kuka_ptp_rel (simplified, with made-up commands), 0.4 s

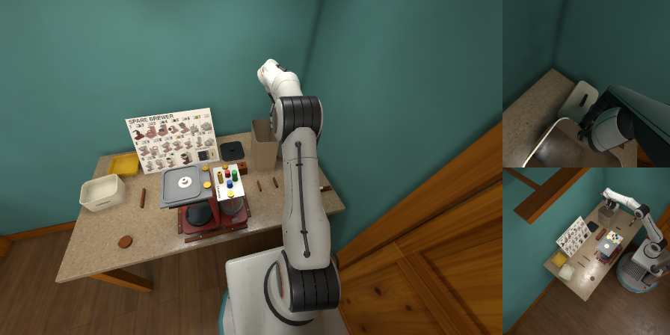R joints 10 46 60 -47 86 63, 757 -178 210, 0 27 -96, -3 -96 -27, 0, tips 21 55 177, 29 74 179, 5 73 177, -18 70 172, -39 73 155. Torso joints 515. Base. Camera 18 137 827, 62 -15 -77, -24 -97 0

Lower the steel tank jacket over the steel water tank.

PTP_REL {A1 -0.51, A2 -3.95, A3 -0.78, A4 -1.76, A5 6.01, A6 -4.27}
GRIP(0.2)
